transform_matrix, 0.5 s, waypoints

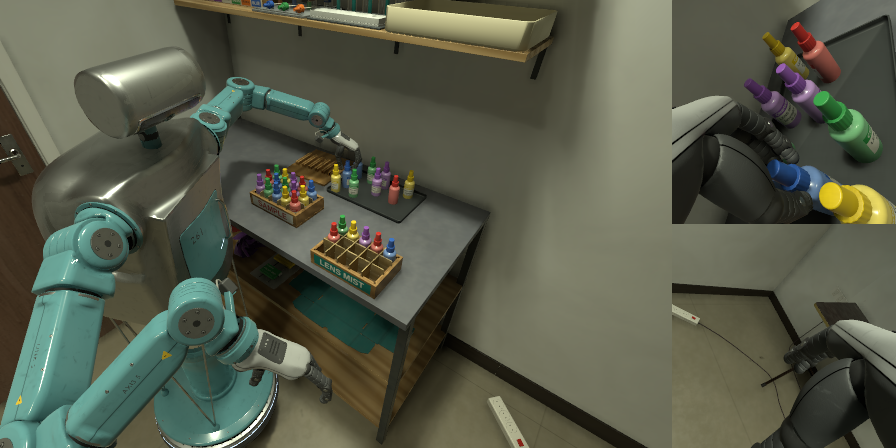R 439 -348 187, 0 0 -100, 100 0 0, 96, tips 15 -12 123, 21 106 124, 4 106 125. L 436 559 91, 0 0 -100, -99 -15 0, 27, tips 15 -26 124, 23 -68 125, 6 -68 126. Base. Camera 548 -621 752, -10 78 -62, 99 14 1
right matrix: -0.001 1.000 0.002 0.439 1.000 0.001 0.001 -0.348 0.001 0.002 -1.000 0.187; gripper: 0.096; thumb: 0.015 -0.012 0.123; index: 0.021 0.106 0.124; middle: 0.004 0.106 0.125
left matrix: 0.152 -0.988 -0.002 0.436 -0.988 -0.152 0.000 0.559 0.000 0.002 -1.000 0.091; gripper: 0.027; thumb: 0.015 -0.026 0.124; index: 0.023 -0.068 0.125; middle: 0.006 -0.068 0.126
base: 0.000 0.000 0.000

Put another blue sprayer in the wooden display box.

left matrix: 0.153 -0.988 0.000 0.436 -0.988 -0.153 0.000 0.559 0.000 0.000 -1.000 0.087; gripper: 0.018; thumb: 0.015 -0.031 0.124; index: 0.023 -0.063 0.125; middle: 0.006 -0.063 0.125
